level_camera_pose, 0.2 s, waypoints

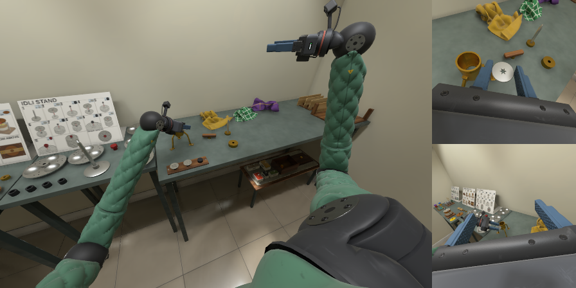R 200 32 592, -88 7 47, 47 -3 88, 110. L -164 381 655, 41 52 75, 88 0 -47, 41. Camera 540, 0 61 80, 100 0 0
R550508398412507547547497588110 L459595414541552575588500453041

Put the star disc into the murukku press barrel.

R550508398412507547546496588110 L458595414541552575588500453036
